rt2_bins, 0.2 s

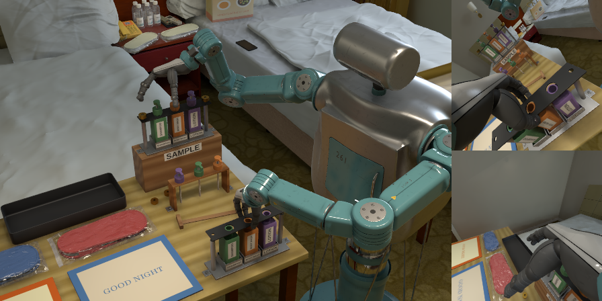R 477 -480 395, 56 31 -77, 48 -88 0, 96, tips 15 -12 123, 21 106 124, 4 106 125. L 428 -120 149, -2 0 -100, 18 98 0, 40, tips 16 -19 124, 24 -75 125, 6 -74 125. Base. Camera 1228 809 1220, -51 -65 -56, -78 62 -1

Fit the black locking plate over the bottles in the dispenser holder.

0 128 128 128 128 128 128 0 128 128 128 128 128 128 128 128 128 128 128 128 128 128 128 187 128 128 128 128 128 128 128 128 128 128 128 128
